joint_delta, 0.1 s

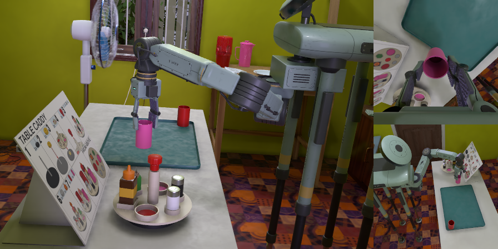R joints -70 109 74 105 67 99 16, 666 98 961, 0 -1 -100, -83 -55 0, 52. Torso joints 591. Base. Camera 606 1415 1401, -6 -95 -31, -100 4 7

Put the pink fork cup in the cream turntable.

R443493493490510517544491 B500500500
